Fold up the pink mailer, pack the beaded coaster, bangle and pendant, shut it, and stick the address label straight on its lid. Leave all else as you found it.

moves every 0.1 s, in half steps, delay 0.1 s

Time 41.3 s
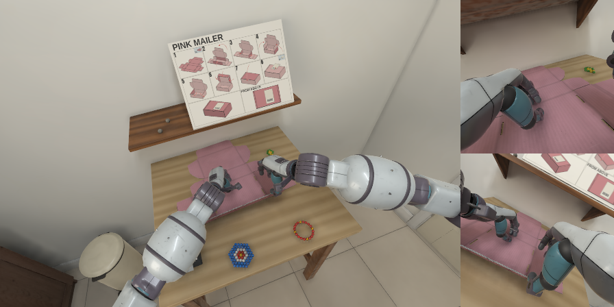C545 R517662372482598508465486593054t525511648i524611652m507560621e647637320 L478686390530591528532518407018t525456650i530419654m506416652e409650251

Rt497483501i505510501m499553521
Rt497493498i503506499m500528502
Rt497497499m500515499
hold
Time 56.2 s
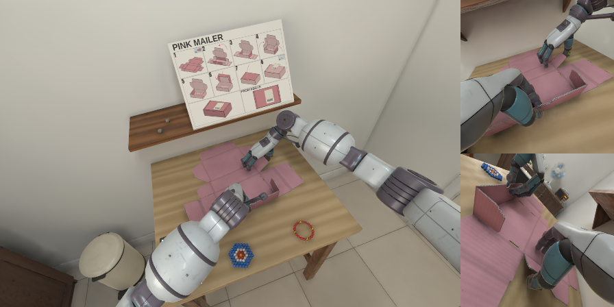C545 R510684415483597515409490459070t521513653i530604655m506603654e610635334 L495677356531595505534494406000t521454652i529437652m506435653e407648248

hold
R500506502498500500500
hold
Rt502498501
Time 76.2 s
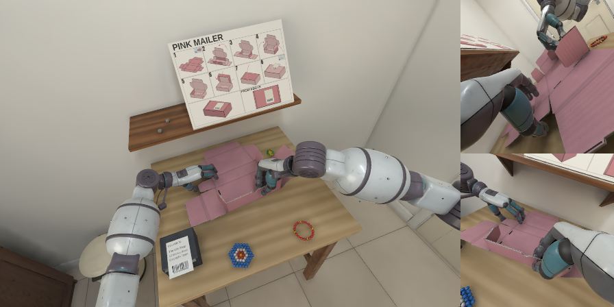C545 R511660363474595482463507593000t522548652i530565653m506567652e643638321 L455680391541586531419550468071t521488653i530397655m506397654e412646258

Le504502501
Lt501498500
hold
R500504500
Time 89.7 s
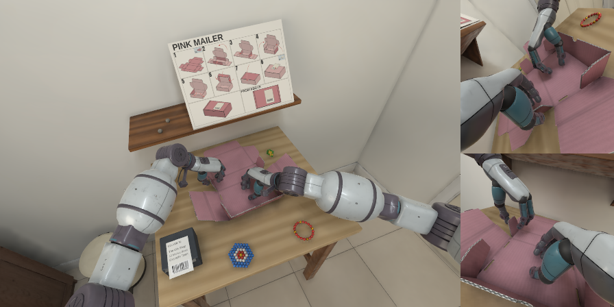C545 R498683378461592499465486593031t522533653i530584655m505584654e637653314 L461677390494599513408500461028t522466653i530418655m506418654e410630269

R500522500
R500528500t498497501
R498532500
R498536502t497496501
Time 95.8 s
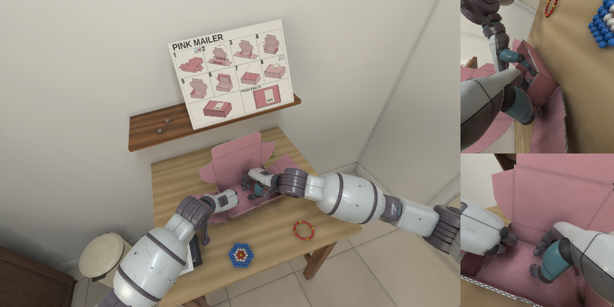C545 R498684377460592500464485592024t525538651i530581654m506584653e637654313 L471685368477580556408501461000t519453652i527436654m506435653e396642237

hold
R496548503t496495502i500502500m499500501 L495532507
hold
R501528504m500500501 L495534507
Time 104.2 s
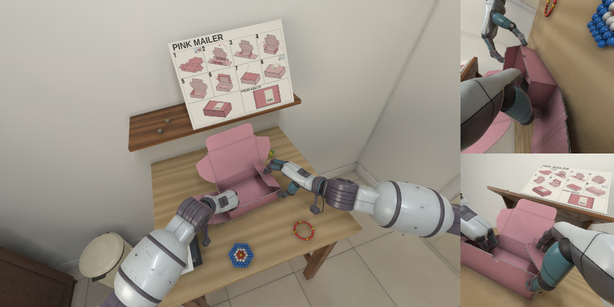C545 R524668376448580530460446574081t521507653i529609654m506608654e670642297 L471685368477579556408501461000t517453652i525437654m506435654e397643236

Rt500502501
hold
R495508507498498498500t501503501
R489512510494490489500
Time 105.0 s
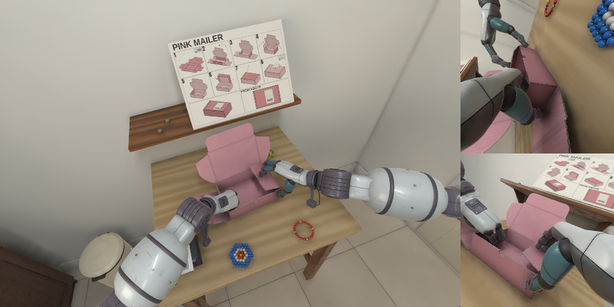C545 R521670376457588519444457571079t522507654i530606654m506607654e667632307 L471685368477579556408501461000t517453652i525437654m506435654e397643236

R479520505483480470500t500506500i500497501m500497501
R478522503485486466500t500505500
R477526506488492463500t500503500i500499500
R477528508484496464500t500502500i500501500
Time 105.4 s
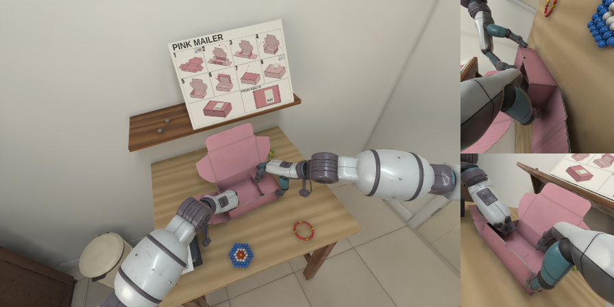C545 R518672375475597507429477567075t521509654i530603655m506606654e660621319 L471685368477579556408501461000t517453652i525437654m506435654e397643236

R481528509479502467500t500501500m500499500
R488528512475508472500i500502500
R490528512476512473500t500501500
R494526511483516470500e439486536
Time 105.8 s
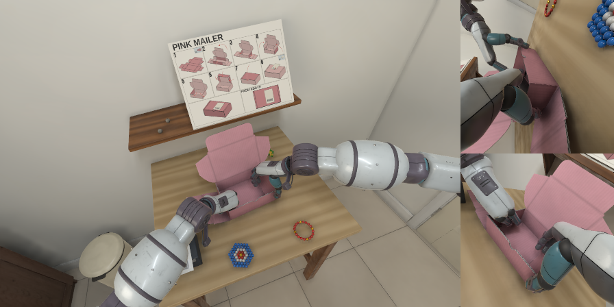C545 R515676375496600494428501570076t522508653i530604655m506605654e648618328 L471685368477579556408501461000t517453652i525437654m506435654e397643236

R494524511492516465500i500501500e435484537
R500522514495518466500e438486532
R505520517494522473500
R516512522493520481500t500501500
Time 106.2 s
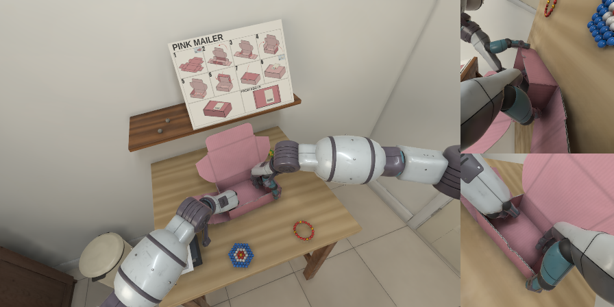C545 R516679376517598487440521578077t522507653i530605655m506606654e636616335 L471685368477580556408501461000t517453652i525437654m506435654e397643236

R522506527492516489500
R522500525493512491500
R519494519492508489500
R510490513482500487500
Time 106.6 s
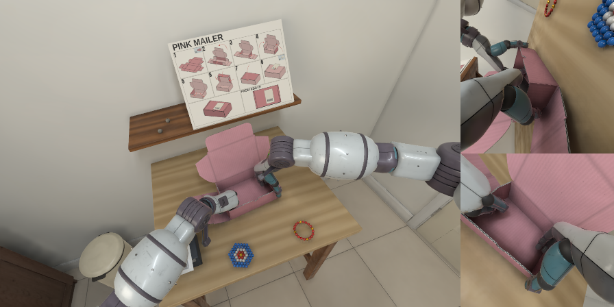C545 R520679379523595480451529582079t523506653i530605655m506606655e632615336 L471685368477579556408501461000t517453652i525437654m506435654e397643236

R507488509471496484500
R507488509467494483500i500501500m498497500 L493550505
R507490507469490481500m498499500
R507494503468488479500t500506500i500498500m498496500
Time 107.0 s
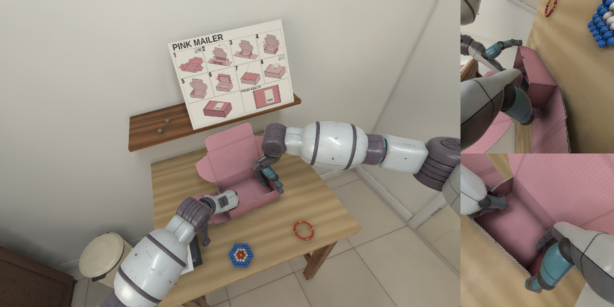C545 R522676378534587464451549572081t522507653i530606655m508613655e625612339 L471685368478580556408502461000t517453652i525437654m506435654e397643236

R505496503470488478500t500511500i500494500m498493500e442482519
R497500519479488481500t500519499i500488499m498488499
R491504534490488485500t501520498i500487499m498486499
R494506529t499491500i500507500m498492500
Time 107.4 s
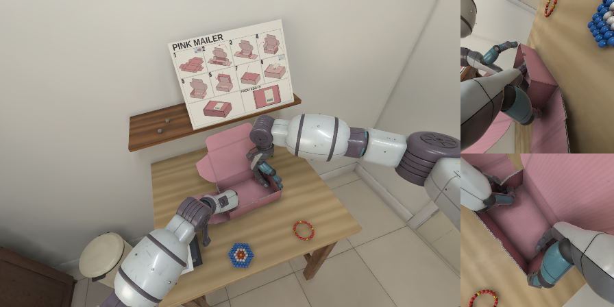C545 R522673379548574454452567557062t522522653i530597654m508611655e614609343 L471685369478580556408502461000t517453652i525437654m506435654e397643236

Rt499483501m497495500
R504506512502500498500t499479500i500511500
Rt500493500m497496500
Rt500500499m496495499
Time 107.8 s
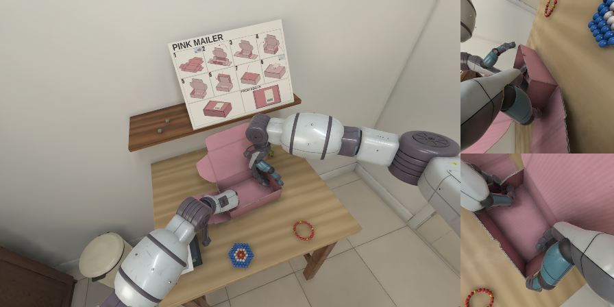C545 R522673381551573455451568555079t521507653i530606655m509608655e609609344 L472685369478579556408502461000t517453652i525437654m506435654e397643236

R497506507500500500500t500503500
Rm495495499
hold
Rm496496499
hold
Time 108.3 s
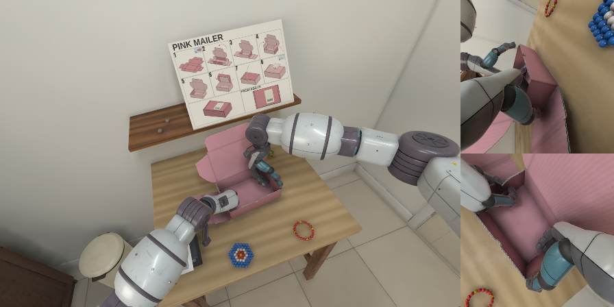C545 R521673380551573455450568554076t521510653i530606654m506607654e609609344 L472685369478580556408502461000t517453652i525437654m506435654e397643236

R504506510
R506506513501504496500
R507506517503506495500m498496500
hold
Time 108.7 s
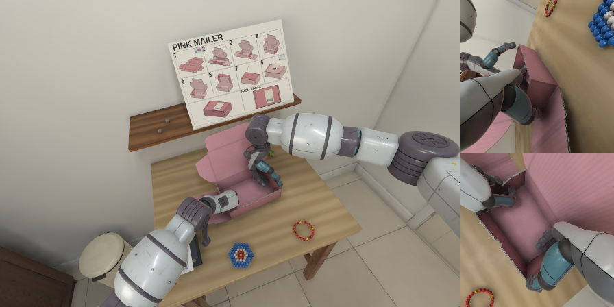C545 R521673380551573454451568554076t521510653i530606654m505607654e609609344 L472685369478580556408502461000t517453652i525436654m506435654e397643236

hold
Rt500501500i500499500
R503508520506496501500t500504500i500496500m499495500
R502510526509492505500t500505500i500495500
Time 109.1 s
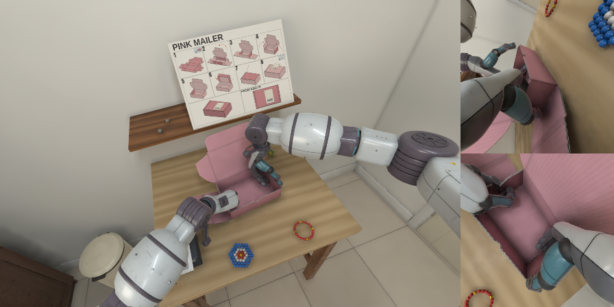C545 R521673381551573455451568555076t521510653i530605654m506607654e609609344 L472685369478579557408502461000t517453652i525436654m506435654e397643236

R500514526511494506500t500505500i500495500m499495500
R499518520511496508500t500504500m499495500
R501522516513498508500i500498500m499499500
R502528514515502506500t500507500i500497500m499500500
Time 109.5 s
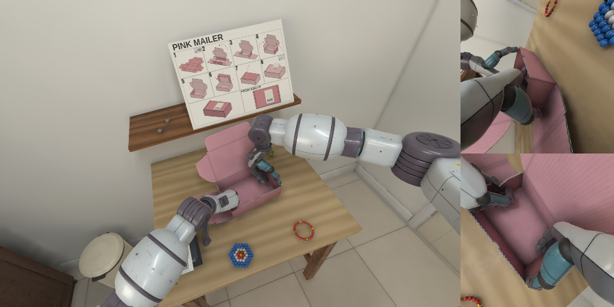C545 R521675384548579463444561557068t522512653i530600654m507601655e612610343 L472685369478579557408502461000t517453652i525436654m506435654e397643237

R502536512515502506500i500497500
R504542510513502508500
R507550509514500510500t500514500i500498500
R509554509516500512500t501517501i500498500 L492552503
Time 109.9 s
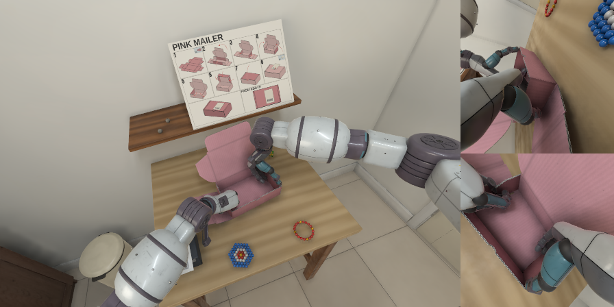C545 R520676385545583468444554562073t521505652i530597654m507600655e614610343 L472685369478579557408502461000t517452652i525435654m506435654e397643237

R509556509t501519500m499502499
Rt497519500
Rt497517500i500501500m499504500
R514550510
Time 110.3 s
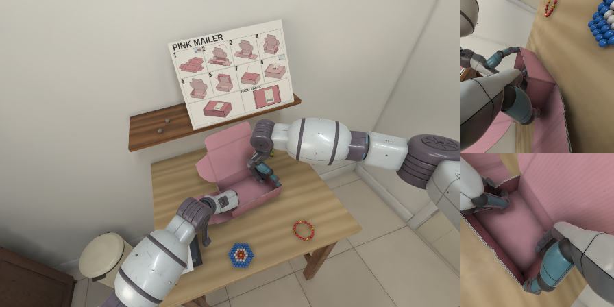C545 R519677385545585471444552564073t524503653i530596655m506597654e615611342 L472685369478579557408502461000t517452652i525435654m506435654e397643237

R514546510
R511532508496492503500
R507514507483486495500m500504500e488494504
R501496506476484492500t496514500i500502500e469484509
R496480503478486491500t495507500i500505500m500502500
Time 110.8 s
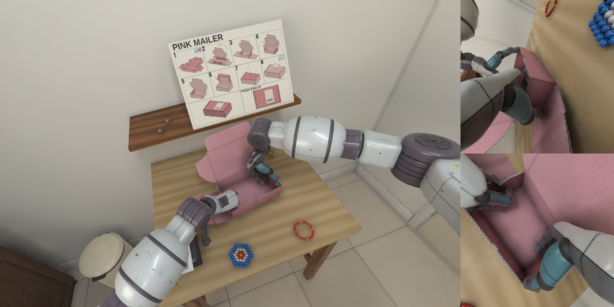C545 R520677385551579465444561556067t527511653i530597654m506601654e611610343 L472685369478579557408502461000t517452652i525436654m506435654e397643236

R499486484492496499500t495496500i500509500m500505500
R507504467507506509500t499498500i500503500m499500500
R511514468517514516500t499496500i500504500m500502500
R506518477521516519500t500495500i500504500m500504500
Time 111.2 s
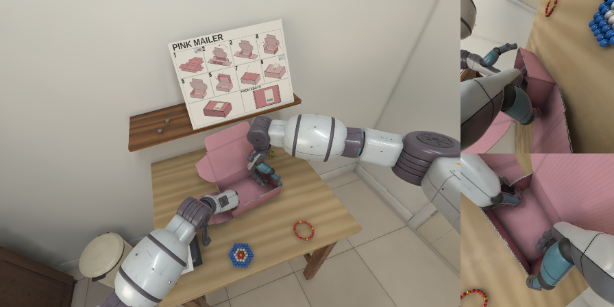C545 R521674379550579464443561554070t522513653i530603655m505604654e612609343 L472685369478579557408502461000t517452652i525436654m506435654e397643236

R497522492524516523500i500505500
R490526502524514523500
R489524510523514521500e546514483
R490522514521512519500e536510486
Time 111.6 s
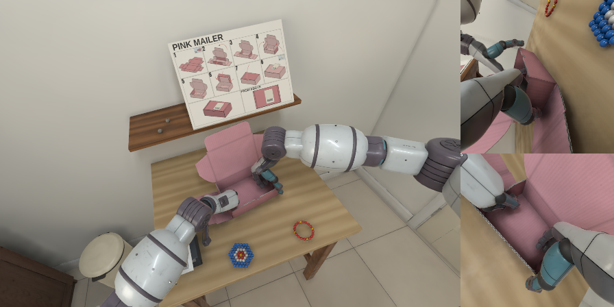C545 R520678377533591474442541570079t522508653i530608655m506608654e625613339 L472685369478579557408502461000t517452652i525436654m506435654e397643236

R489518522514508514500
R490514524509506507500
R498508525507506503500
R507506521504508501500
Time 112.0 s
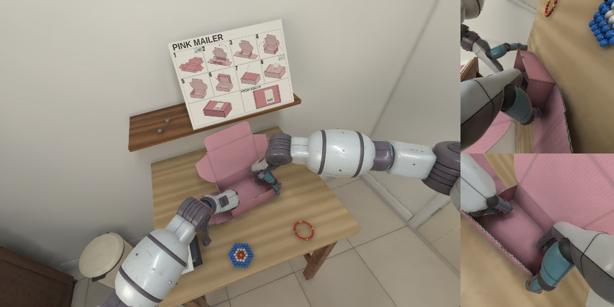C545 R518680381524595482444529578082t522506653i530608655m506608654e630614337 L472685369478579557408502461000t517452652i525436654m506435654e397643236

R515502518499508496500t499503500
R516498514493506491500
R510494511482500487500t498504501
R507490509471496484500t498504501m499498500 L490552502
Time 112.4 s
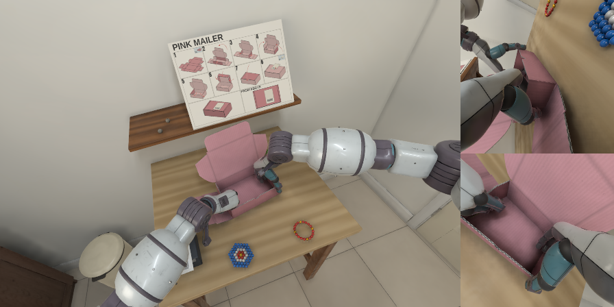C545 R521678382526594479448532579082t522507653i530608655m507610654e630614337 L472685369478579557408502461000t517452652i525436654m506435654e397643236

R505488507467492481500
R505490505468490477500t499505500i500497500m499498500
R505494503468488475500t501511500i500492500m499495500
R503496506470488476500t502519499i500487500m499491500e436480518
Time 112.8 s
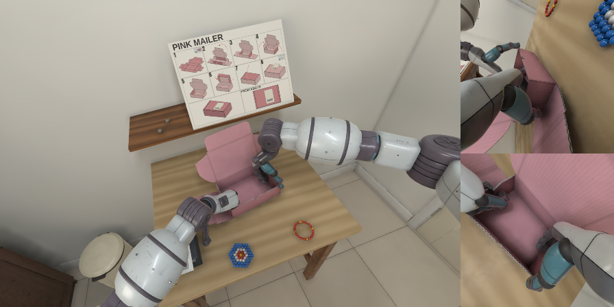C545 R522675382540584462448554566079t521511654i530607655m507614654e621611341 L472685369478579557408502461000t517452652i525436654m506435654e397643236

R497500519478486479500t502524497i500484499m499487499
R491502534490486485500t499491500i500506500m498493500
R492506528t499482500m497494499
Rt498479500m497497500
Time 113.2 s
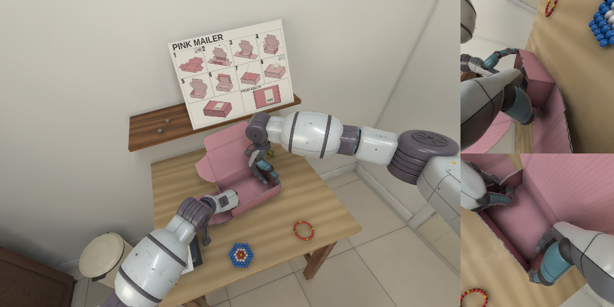C545 R522673384553573457449568553060t522522653i530599655m508606655e609608344 L472685369478579557408502461000t517452652i525435654m506435654e397643236

Rt500492500m497498500
R499506506500500500500t500499500m496498500
hold
hold
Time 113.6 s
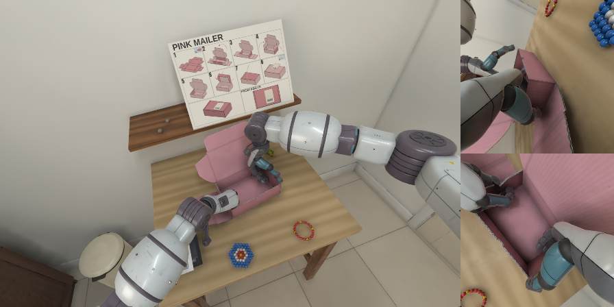C545 R521673384552574457448567553077t521509653i530606655m506606655e607608344 L472685369478579557408502461000t517452652i525435654m506435654e397643236

Rm497499500
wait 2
R504506512499500496500
R504504514501500494500
R506504515m498499499
Rm498499499
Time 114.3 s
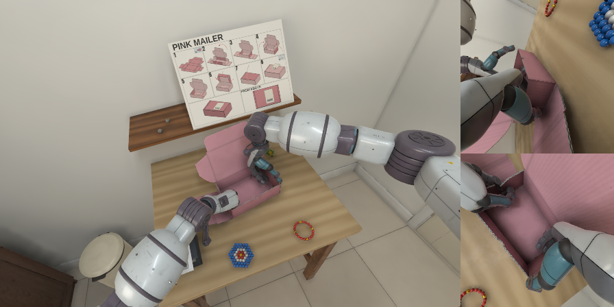C545 R521673384553573457448568552076t521509653i530606655m506606655e607608344 L472685369478579557408502461000t517452652i525435654m506435654e397643236

hold
hold
R501508520504498501500t500501500i500499500
R498510527509492505500t500505500i500496500m499496500
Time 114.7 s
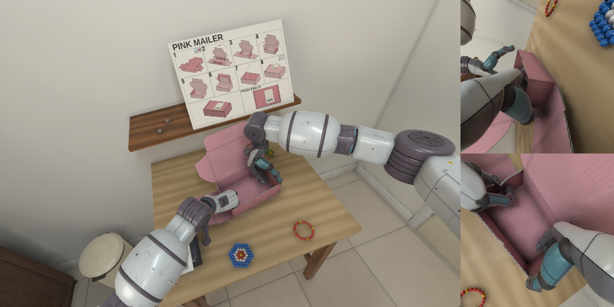C545 R521673384554573458448568552077t521509653i530606655m506607654e607608344 L472685369478579557408502461000t517452652i525435654m506435654e397643236

R498514527511492508500i500495500m499495500
R499518520511494508500t500505500i500495500m499495501
R502524516511498506500i500498500m499500500
R502528514513502506500t500506500i500497500m499501500
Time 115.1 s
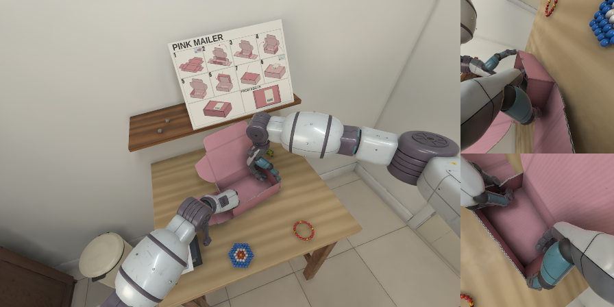C545 R520675388551579465441561553067t521513653i530602655m507600654e609609344 L472685369478579557408502461000t517452652i525435654m506435654e397643236

R504534512513504506500
R506542511513502508500
R508550511514502510500
R508554511514502512500
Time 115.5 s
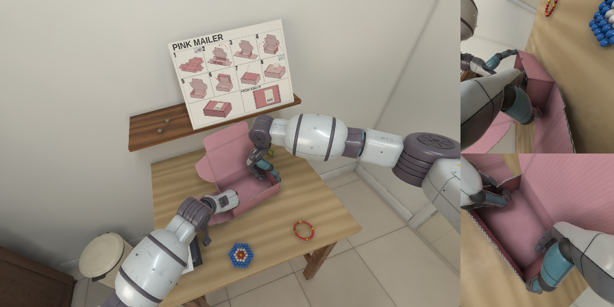C545 R519676389548583471439555558073t519505652i530599655m507599654e612610343 L472685369478579557408502461000t517452652i525435654m506435654e397643237

R507552509
R506546509507502505500
R503532508t514518502i500499500m497501501 L490554502
Rt514519502
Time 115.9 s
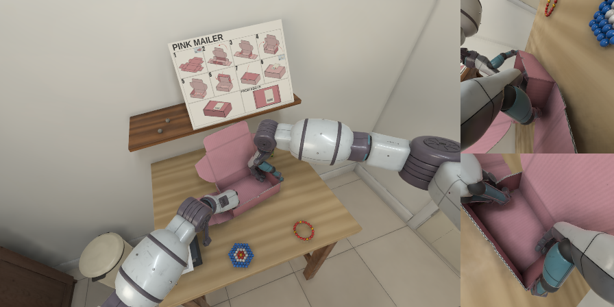C545 R520680389543587476436548559075t508502651i530597654m509599653e616612342 L472685369478579557408502461000t517452652i525435654m506435654e397643236

R501526508500504498500t514520502i500499500
R499512506490500489500
R494496503481496481500t513521501m497501501e452480514
R488480502474494478500t512520501i500499500
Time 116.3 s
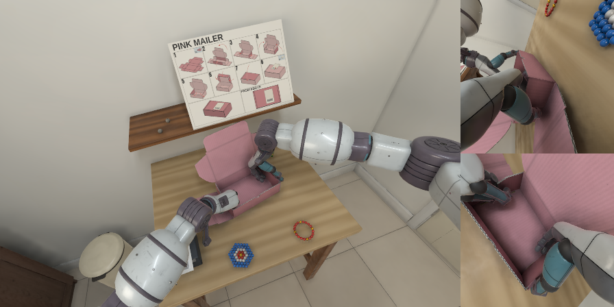C545 R520679389545586475435551556073t509505652i530597654m508601653e615612342 L472685369478579557408502461000t517452652i525435654m506435654e397643236

R485470496474494478500i500499500m498496500
R495482479488502490500t510509501i500501500m499497500 L492552501
R505498465504512501500t509502500i500504500m499499500
R507512465516518512500t509494500i500509500m499504500
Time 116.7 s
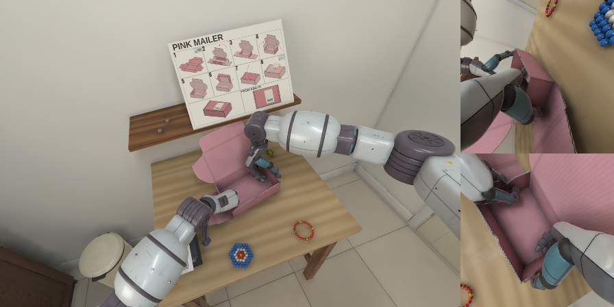C545 R520674386555576466438564545061t512517653i530596654m506601654e608608344 L472685369478579557408503461000t517453652i525435654m507436654e397643236

R502518473521520517500t509489501i500511500m499506500 L494550503
R496522486522520521500t511490501m500507500e566512481
R494526499522518523500t506494501e558512483
R491528507522516521500m500504500
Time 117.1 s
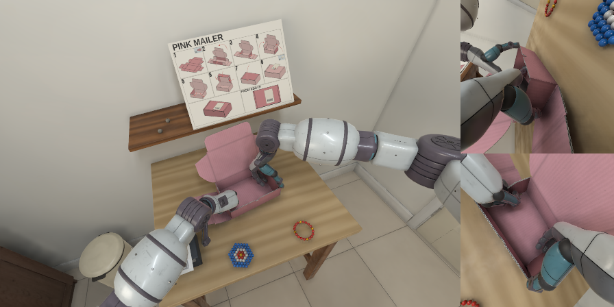C545 R521676380541587471438549561081t520506653i530607655m506608654e621611341 L471685369478579556408502461000t517453652i525436654m507435654e397643236

R492532511521512519500t504505501
R489520522516508514500t499507500i500496500m500499500
R490514526509506509500t498515500i500492500m500495500
R496510527507506505500t498525500i500487500m500492500
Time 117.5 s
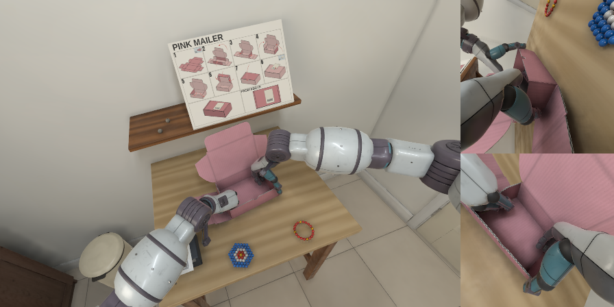C545 R519679382527594482439532572089t524500653i530607654m506611654e629614338 L471685369477579556408502461000t517453652i525436654m507435654e397643236

R506508523504508501500t500526500i500489499m500492499
R511502520499508496500t501519500i500492500m500492500 L496550501
R513500518494506491500t501510500i500499500m499496500
R510494515483502484500t500502500i500503500m499498500
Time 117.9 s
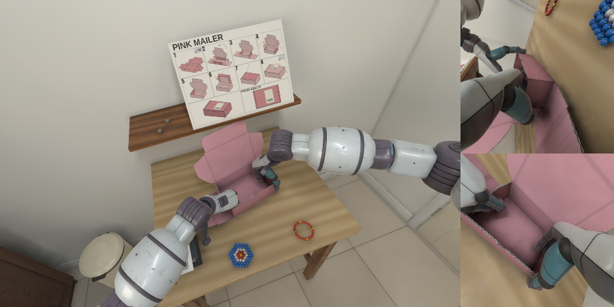C545 R520679385525595483442528576062t522516653i530594654m507604654e630614337 L471685369477579557408502461000t517453652i525436654m507436654e397643236

R510490511473498480500t499500500i500504500m498498500
R509488509468494477500t499498500i500506500m498498500
R509492507468492475500m498495500
R509492505470490474500t499495500i500508501m498497500e436478520
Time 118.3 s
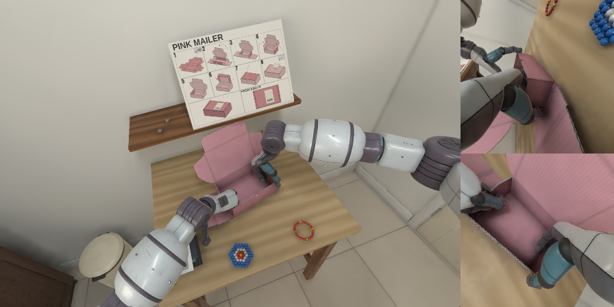C545 R521676385536589470443546569068t522515654i530598654m508609655e623611340 L471685369478579557408502461000t517453652i525435654m507435654e397643236

R507494507472488474500t499497500i500505501m498494500e434478519
R499498520480488477500t499496500i500505500m497494500
R491504532491488483500m497492499
R494506527496492488500m497491499
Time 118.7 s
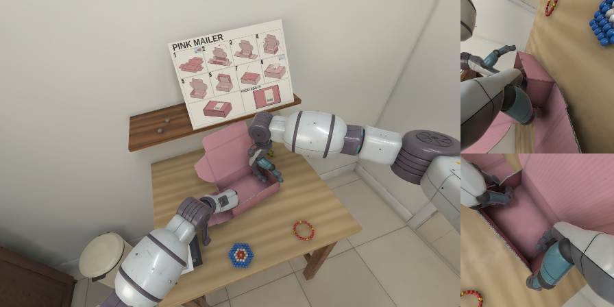C545 R522673385552575460446565553076t521511654i530605655m509611655e609608344 L472685369478579557408502461000t517453652i525435654m507435654e397643237

R501504520m496494499
R504504514501502496500
Rm496495499
R504504512504502497500i500498500m496496500
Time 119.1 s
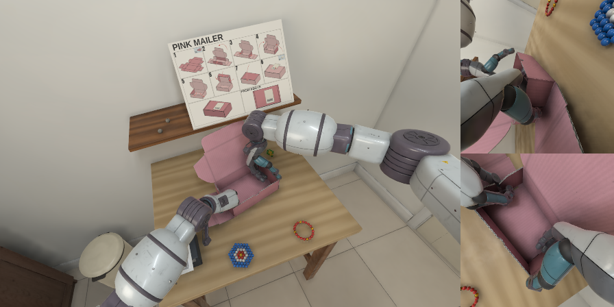C545 R521673387556573460446568549076t521510654i530606655m508607655e604608345 L472685369478579557408502461000t517452652i525435654m507435654e397643237

R501504520506498501500t500504500i500496500m497495500
R498506529507496503500t501505500m498498500
R497510531509496505500t501515499i500491500m498495499
R496514527511496506500t501525497i500484499m498491499
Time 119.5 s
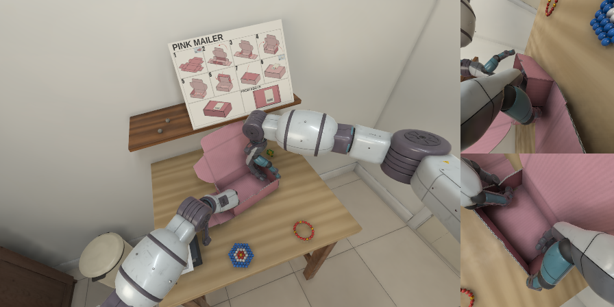C545 R520674389555575463443566549070t521513654i530603655m508605655e604608345 L472685369478579557408502461000t517452652i525434655m506435654e397643237

R499520520513498508500t502528495i500480497m498488498
R501526516513500508500t501520496i500488498
R502536514515502508500t500514498i500501500m498493499
R504546514516502510500t500508500i500510502m498498500 L492552499
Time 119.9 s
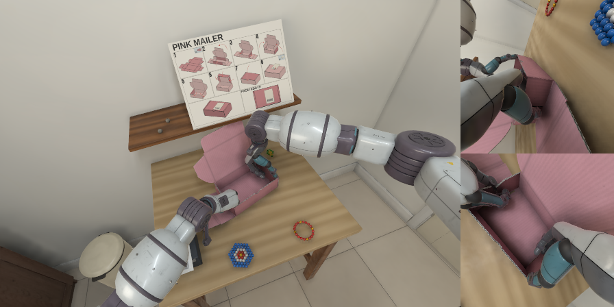C545 R519675392551580470439559552053t522517653i530584652m508599654e607609344 L472685369478579557408502461000t517451652i525434655m506435654e397643237

R508552513516502512500t500507500i500511502m498502501 L492554499
R512556512514502512500t499508500i500508501e545518489
R515554508t499511500
R517550507507500509500t500516500 L490554500
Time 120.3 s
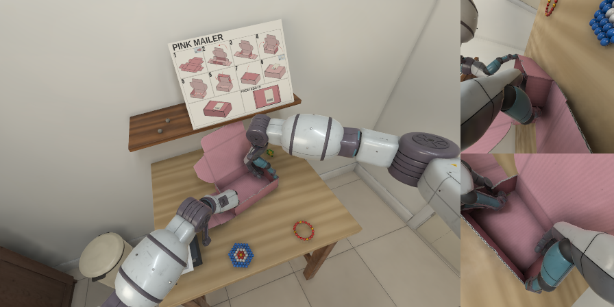C545 R517677393548584476437552558071t521504653i530595655m506596654e609609344 L472685369478579557408503461000t517451652i525434655m506434654e397643237

R517550507t501519500i500499500
Rt501519500
R517548507
R517538505
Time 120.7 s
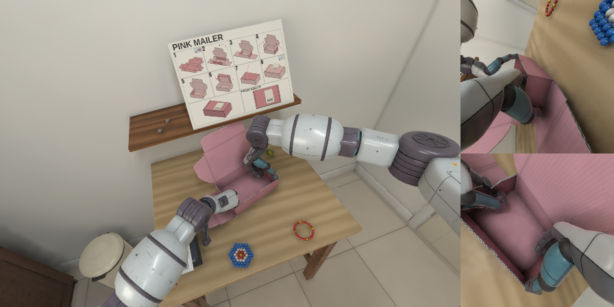C545 R517677393548584476438552559072t521503653i530595655m506596654e609609344 L472685369478579557408503461000t517451652i525434655m506434654e397643237

R515526504
R511516502
R509506503506498509500
R504498501499492504500 L492552499
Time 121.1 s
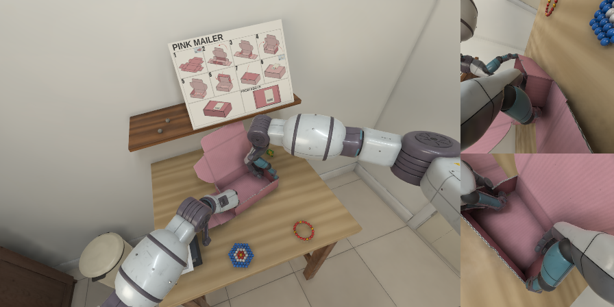C545 R517676392547585477437551559068t521508653i530595655m506599655e611609344 L472685369478579557408503461000t517451652i525434655m506435654e397643237

R502492502489488498500
R498486502483486495500
R496482501483486493500t499506500m500498499
R494488503487490494500t499503500i500501500
